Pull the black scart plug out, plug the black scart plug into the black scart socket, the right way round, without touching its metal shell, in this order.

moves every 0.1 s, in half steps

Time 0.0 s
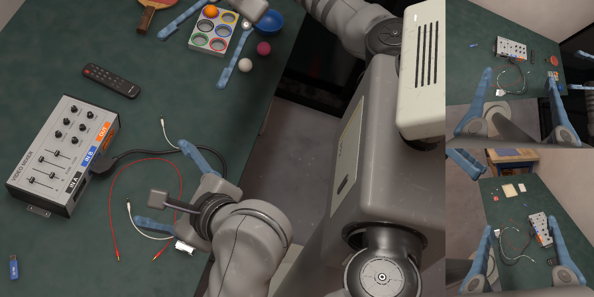C560 R503692405442560445421475557124e556712499 L494694346454566560547461579124e510706245

hold
R487506499500506500500
R468516495498514499500
R444534491495524497500
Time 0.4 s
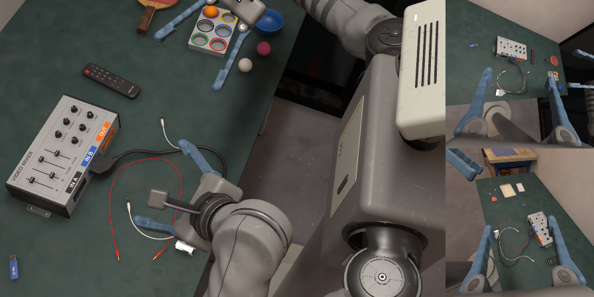C560 R500693405440560447424476560124e555712499 L494694346454566560547461579124e510706245

R423554487493534496500
R414572485493542496500
R412586484493546496496
R420596484493548496500
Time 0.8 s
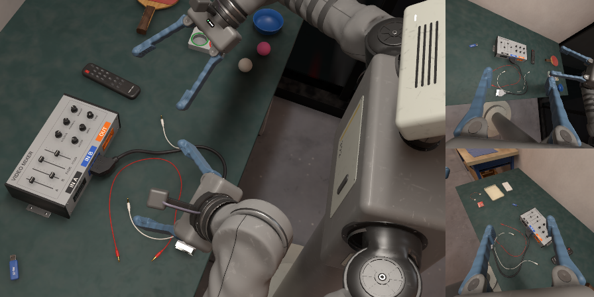C560 R487705403431560459438481576120e550715495 L494694346454566560547461579124e510706245

R429602486491548496493
R441600487491546498500e476512477
R456592488493540497500e482470494
R467582489495536497500e486406511
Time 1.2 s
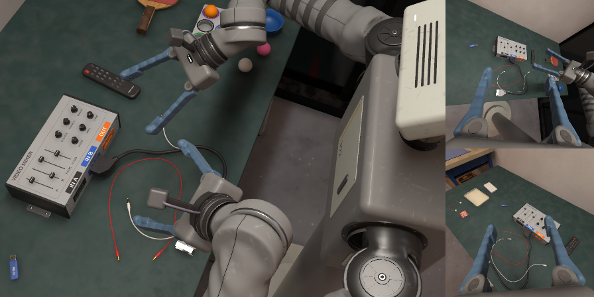C560 R478719401425560473456486589113e546718490 L494694346454566560547461579124e510706245

R473574492495532497493e485354514
R476572495495530497500e482318500
R479572497495528497500e478296474
R481572498495526495493e471282439
